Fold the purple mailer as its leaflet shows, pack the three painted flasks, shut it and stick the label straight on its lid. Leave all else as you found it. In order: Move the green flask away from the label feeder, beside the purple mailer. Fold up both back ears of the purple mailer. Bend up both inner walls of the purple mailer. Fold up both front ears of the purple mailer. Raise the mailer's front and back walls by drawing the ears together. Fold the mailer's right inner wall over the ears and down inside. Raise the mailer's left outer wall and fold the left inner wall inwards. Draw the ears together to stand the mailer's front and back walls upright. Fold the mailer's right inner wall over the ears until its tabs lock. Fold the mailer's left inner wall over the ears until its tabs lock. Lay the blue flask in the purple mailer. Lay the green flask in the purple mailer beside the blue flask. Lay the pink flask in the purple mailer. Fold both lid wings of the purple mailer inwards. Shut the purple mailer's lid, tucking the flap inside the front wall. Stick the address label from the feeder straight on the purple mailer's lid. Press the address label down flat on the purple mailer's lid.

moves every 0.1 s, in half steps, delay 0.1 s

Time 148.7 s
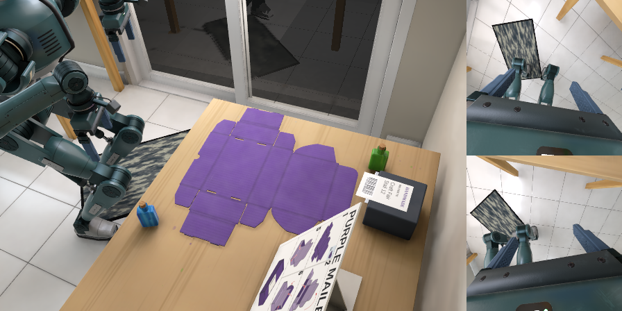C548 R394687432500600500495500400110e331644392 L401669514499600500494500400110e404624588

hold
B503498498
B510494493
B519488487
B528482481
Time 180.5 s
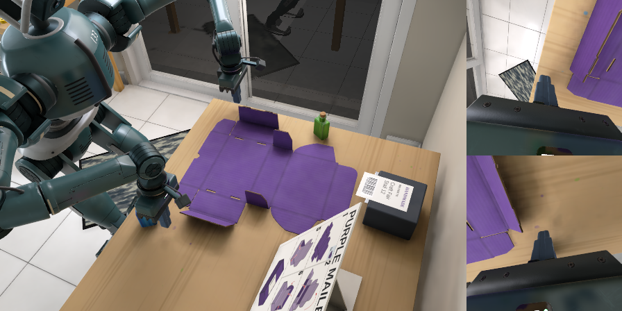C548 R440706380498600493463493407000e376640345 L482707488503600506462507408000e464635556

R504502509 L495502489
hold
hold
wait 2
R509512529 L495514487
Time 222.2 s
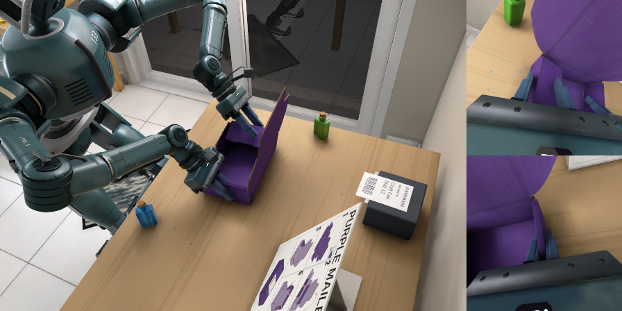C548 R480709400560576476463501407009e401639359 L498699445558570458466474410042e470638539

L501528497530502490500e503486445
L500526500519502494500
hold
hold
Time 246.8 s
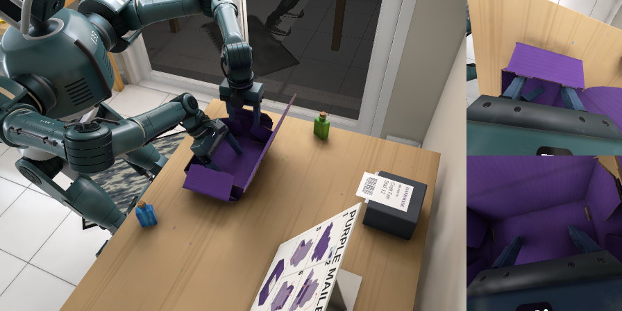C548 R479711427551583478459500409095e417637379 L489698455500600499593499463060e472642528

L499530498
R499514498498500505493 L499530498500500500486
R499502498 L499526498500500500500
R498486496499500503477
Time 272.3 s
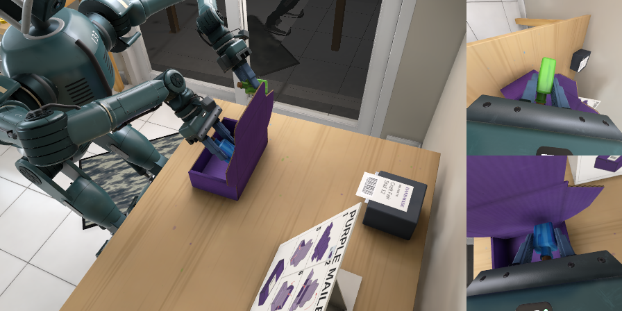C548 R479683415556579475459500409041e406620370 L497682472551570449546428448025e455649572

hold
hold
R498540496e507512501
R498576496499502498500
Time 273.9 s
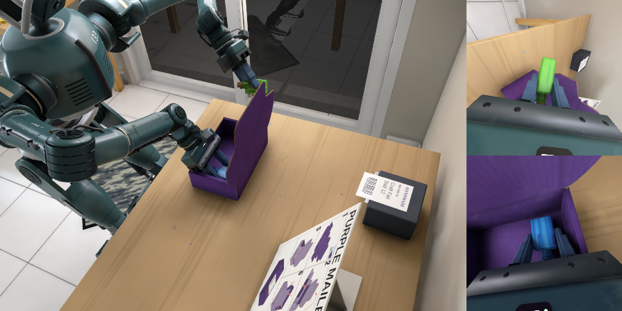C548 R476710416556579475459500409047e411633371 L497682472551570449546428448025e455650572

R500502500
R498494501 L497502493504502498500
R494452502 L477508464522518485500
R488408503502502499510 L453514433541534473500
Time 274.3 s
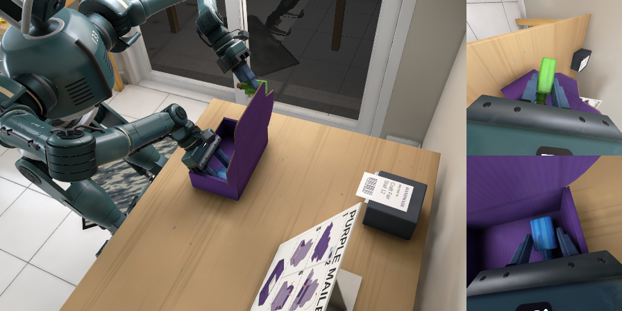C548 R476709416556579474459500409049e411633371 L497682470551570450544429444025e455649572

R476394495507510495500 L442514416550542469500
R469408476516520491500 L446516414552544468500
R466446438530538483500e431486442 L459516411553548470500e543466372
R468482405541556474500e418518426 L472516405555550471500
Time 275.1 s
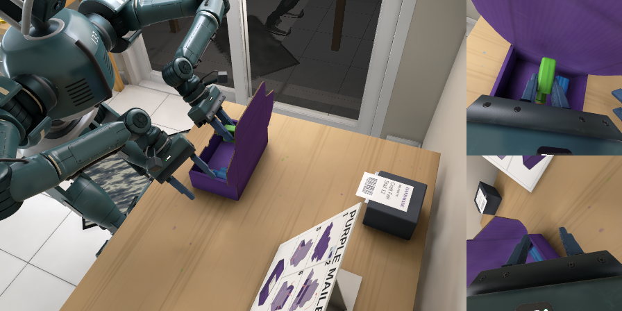C548 R464688388561575476424549457059e383630349 L482691432556578473465493406025e471639521

R471508391553560472500 L498582484509510496500
R470508389553562472497 L498570496
R468506390553560472500e400530489 L497550499
R469506392554558474500 L500534500
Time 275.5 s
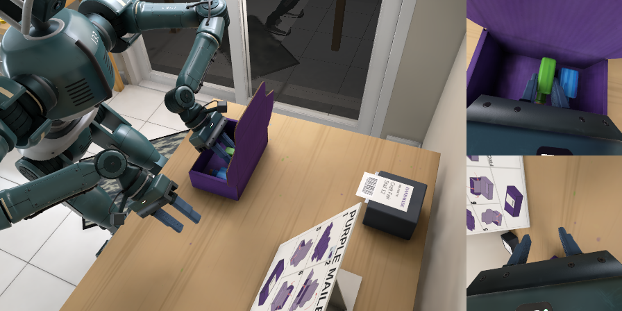C548 R457689364566571476431570518056e358641341 L481707429556579475459500409025e471646512

R470506389556558473500 L498520501
R470508389556556473500 L498506501500500500510
R470508389558556472500 L498506501501500502507
R470508389558556472500 L500504500
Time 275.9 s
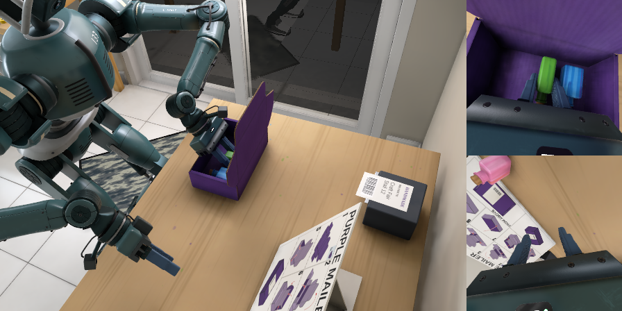C548 R451691340570568477465561571056e340646341 L481711429556579475459500409033e471648511

R469506392559554474500
R468508390560554473497 L498490501
R469508387560552473500 L493450503
R471506397555548475500 L488408507498500501510
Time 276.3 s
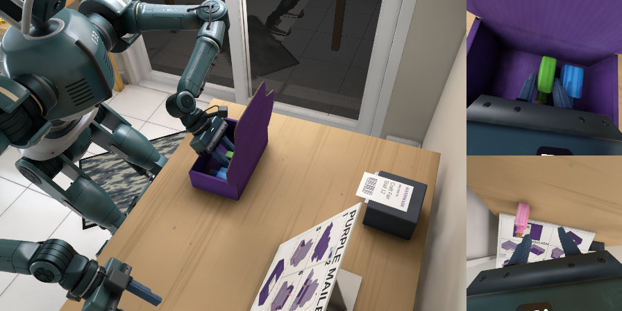C548 R444692315574564477510523597053e330649343 L481709429556579475459500409033e471648512

R481502437534530484500 L486390519496494506500
L488394533491484515500
R502500499500502500500 L501410551482466529500
R501500502 L519424568473448545500
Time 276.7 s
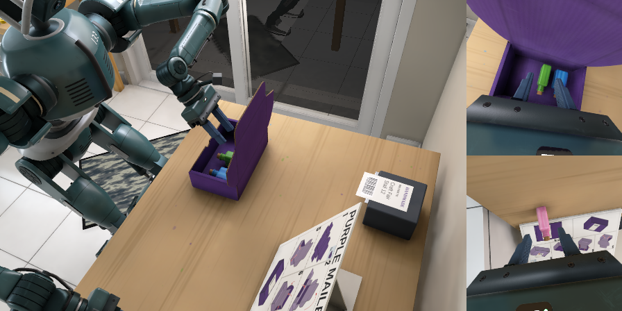C548 R441693304576561477529500596053e329649343 L478686434552582475467492406043e471637518

L529436577472438553500
L532442578474434554496
L535446570481430553500
L544450560485428554495
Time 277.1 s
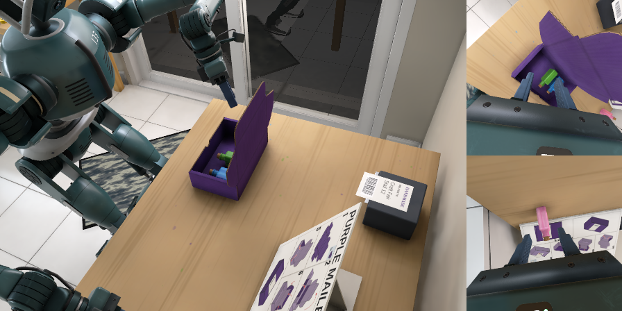C548 R441693304576561477529500596053e329649343 L484672451529593476522469407039e470635535

L560462540489428552500
L573472520494430550500
L575482504501438545500
L572486497503444540500
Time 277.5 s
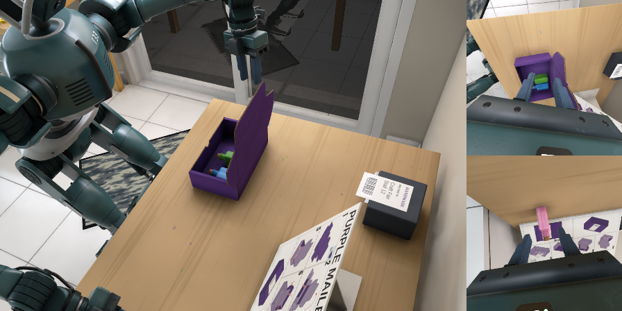C548 R441693304576561477529500596053e329649343 L498663458503598478575484436037e470635537

L561490495503454529500
L533496497502476514500
L513500499502492504500
hold
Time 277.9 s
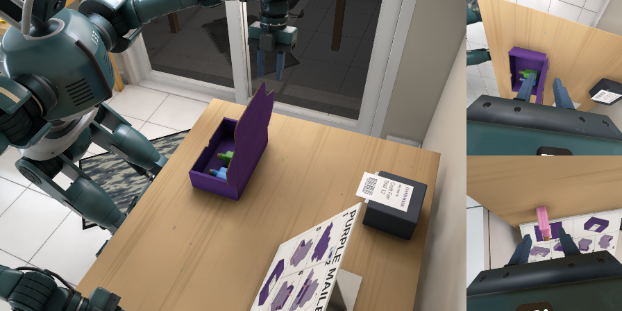C548 R441693304576561477529500596053e329649343 L508661457490597479591500459037e470633525

hold
hold
L500500500
R512506497500502500500
R539524489500512500500
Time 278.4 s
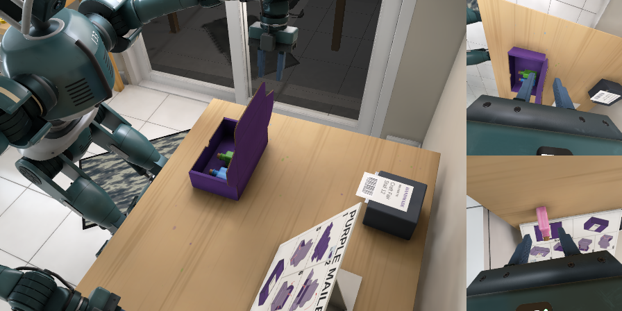C548 R441693304576561477529500596053e329649343 L508661457491597479591500459037e470633524

R560540484500516500500e569494485 Le500500500
R565546480500512500500
R554538478500506500469
R533530486
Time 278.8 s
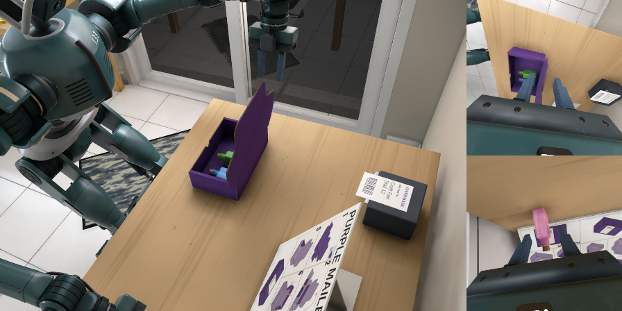C548 R452700301573561471537500593053e342648341 L508662457491597479591500459037e470633524

R517516493
hold
hold
hold
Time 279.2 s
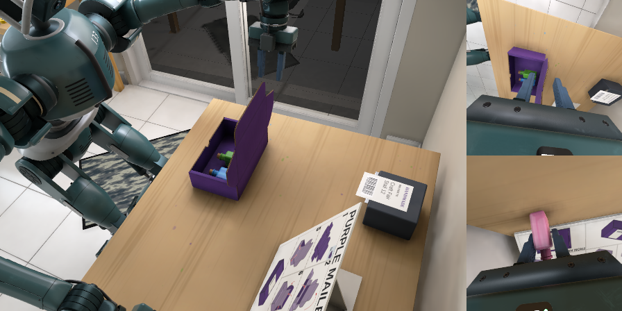C548 R457704299573562470538500592026e349649340 L508661457491597479591500459037e470633524

hold
hold
R501468523490490506500
R501438551477480514500
R505444580465468521500
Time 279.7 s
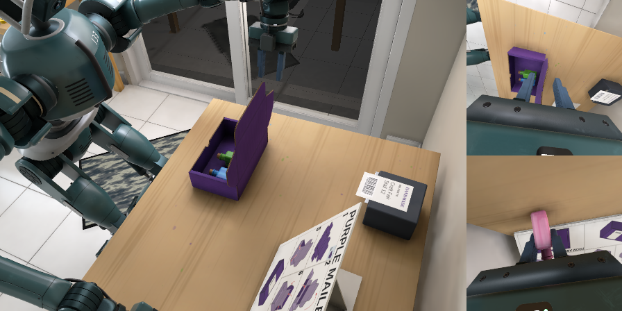C548 R457702301573562470535503594025e348648340 L508662457491597479591500459037e470633524

R505472602457458526500
R506486610453452528500
R507488612453450528500e509486501
R505488613455450527500e517484500
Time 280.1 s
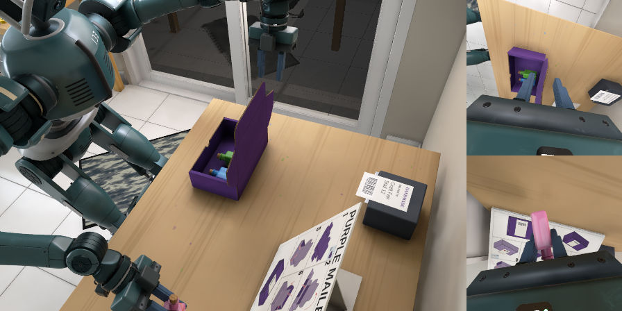C548 R457693321570566471504537593025e345646341 L508662457491597479591500459037e470633524

R502488611455450527500e522482500
R498490611457450526500
R496492612457448526500
R491494611456448524500
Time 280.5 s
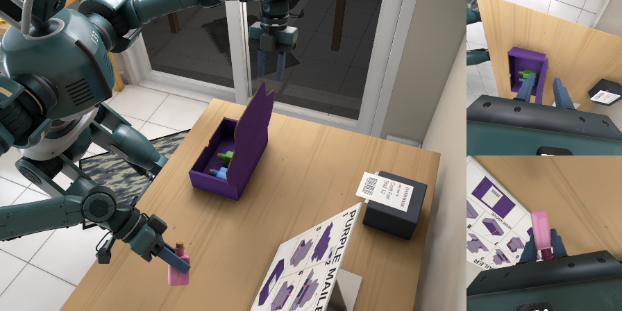C548 R458691346567570473462563568025e349643340 L508662457491597479591500459037e470633524

R490494612456448524500
R489494610456448524500e557468507
R489494610458446524500e570456517
R494494613458446524500e583454524
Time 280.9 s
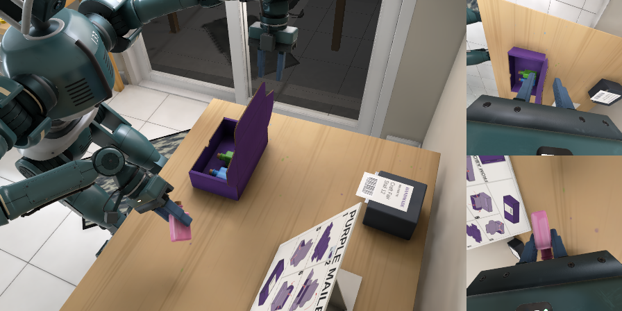C548 R455689371564573474431569522025e360638341 L508661457491597479591500459037e470633524

R504496611460448523500e596456534
R525498604461452520500e611456550
R544498598464454519500e615460565
R558500595468458517500e608462575
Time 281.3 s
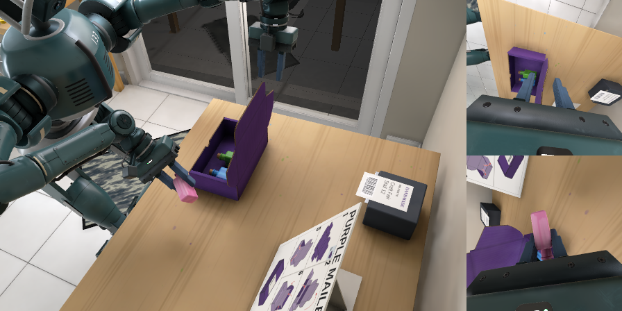C548 R456689395561575475421555472025e380628349 L508661457491597479591500459037e470633524

R566500592470460517500e600472582
R567500591469460515500e589478587
R567500589471460514500
R567500589469460515500
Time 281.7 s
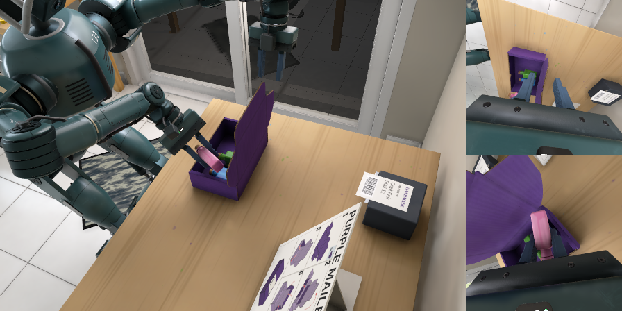C548 R470689415559577475430533437025e403621367 L508661457491597479591500459037e470632524

R565500590470460517500
R565500590472460516500
R562500583473464513500
R538500551483478507500
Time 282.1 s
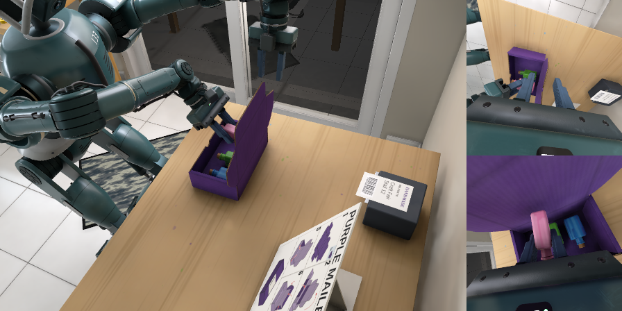C548 R484689435556579475450508414025e417620388 L508661457491597479591500459037e470633524

R513498516494490502500
R502498499
hold
hold
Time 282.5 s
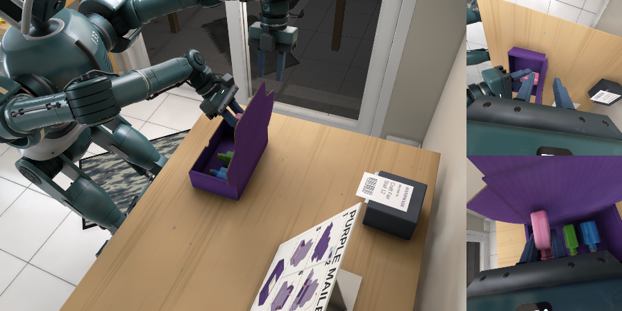C548 R489689442556579475460500408025e420621395 L508661457491597479591500459037e470633524

hold
hold
hold
R496540500
R493578499
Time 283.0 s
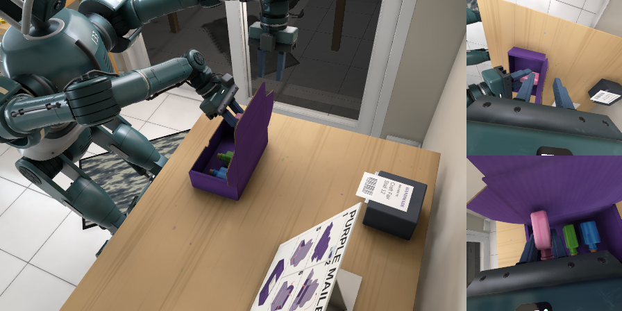C548 R489689442556579475460500408025e420621395 L508661457491597479591500459037e470633524

R495584498
R497570499
R498552501
R500534500
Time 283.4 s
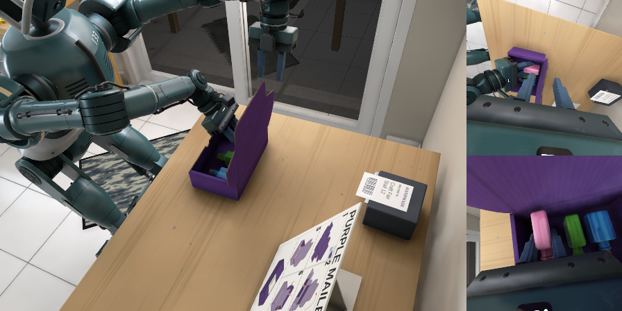C548 R488705442556579475460500409025e423630396 L508661457491597479591500459037e470633524

R500518500
R500506500500500500510
R500502500498500501507
hold
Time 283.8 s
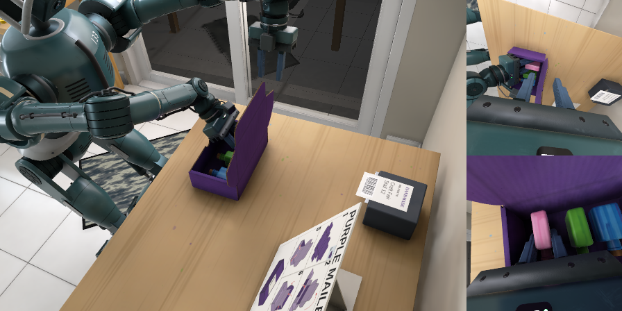C548 R488710442556579476460501409030e424633397 L508661457491597479591500459037e470633524

hold
R498494501
R494456502
R489414505499502498509
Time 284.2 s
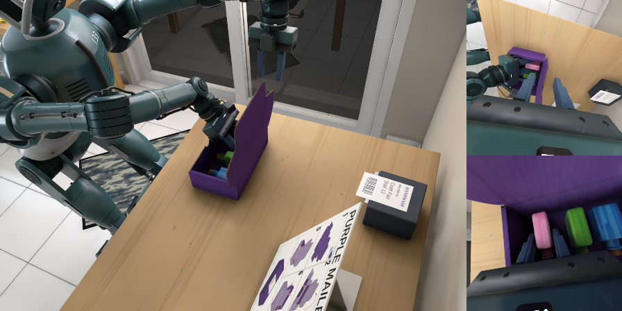C548 R488709442556579475460500408032e424632397 L508662457491597479591500459037e470633524

R479396502504506498500
R472402494512510502506
R467418468530526505500
R465434441546544507500
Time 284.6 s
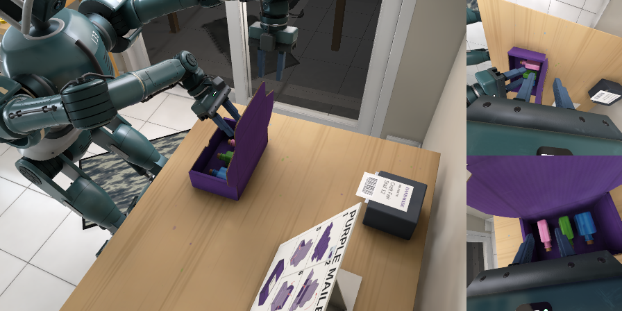C548 R483687441554581477454506411043e419621392 L508661457491597479591500459037e470633524

R465448424554554510500e443490407
R462456418555558514497
R463458420552562516500
R465460419549564519500
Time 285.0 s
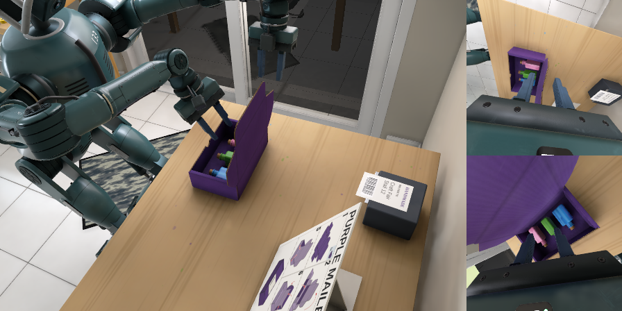C548 R474676425540591493422530445040e407618373 L508661457491597479591500459037e470632524

R469460418547564524500
R474460415543564526497
R496464415537564528500
R522468416532562530500
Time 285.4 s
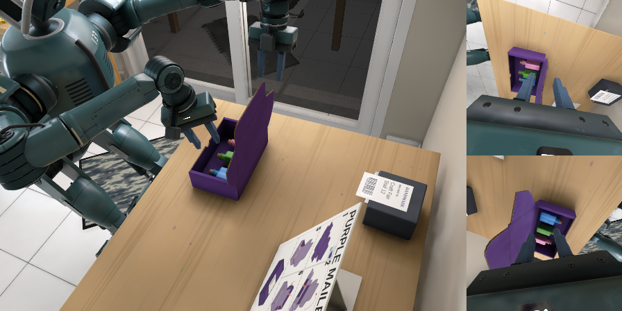C548 R469666406524597510403524500037e395621359 L508661457491597479591500459037e470633524

R544476422524554527500
R554482431516546524500
R538488456509528516500
R515496485502510506500
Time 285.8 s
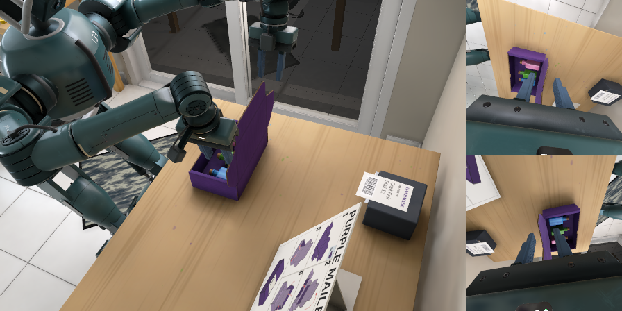C548 R478661391510597521408501539037e399623363 L508661457491597479591500459037e470632524

hold
R502502499
hold
hold
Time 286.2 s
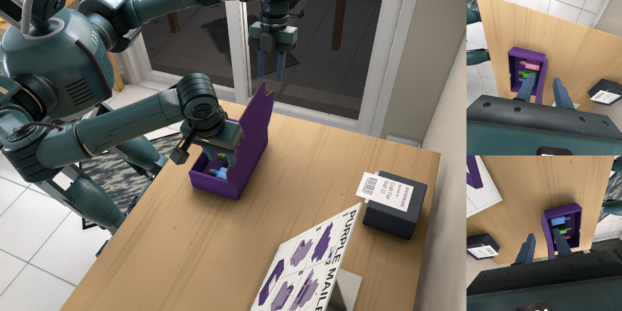C548 R479661390509597521409500541037e401623364 L508661457491597479591500459037e470632524

R508528510 L503530492
R514558518 L504560483
R512566519e509518501 L502568484
R505552513500500500463 L495552489500500500463
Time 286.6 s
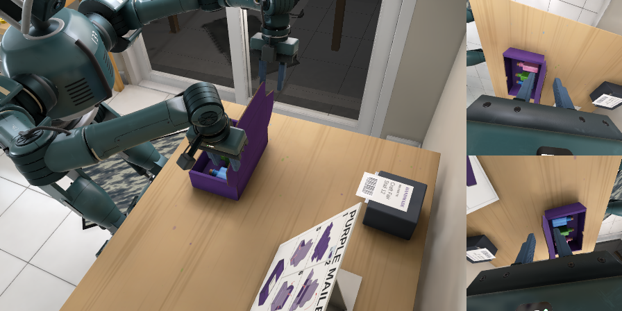C548 R481669392509597521409500540037e403626364 L509670455491597480591500459037e471636524

R501534508 L495534493
R501520502 L498520496
R500508500 L499508498
hold
